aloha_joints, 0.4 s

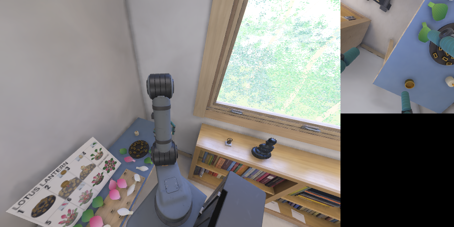R joints 37 10 14 129 -11 43 -57, 374 -290 218, 0 0 -100, 0 100 0, 128. Torso joints 779. Base. Head -51 41. Camera -7 101 874, 48 -59 -65, -78 -63 0
[0.637, 0.167, 0.243, 2.251, -0.196, 0.755, -1.002, 1.00, 0.779, 0.000, 0.000, 0.000, -0.891, 0.707]

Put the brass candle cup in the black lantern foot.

[0.633, 0.168, 0.238, 2.256, -0.199, 0.752, -0.995, 1.00, 0.779, 0.019, -0.065, -0.035, -0.891, 0.707]
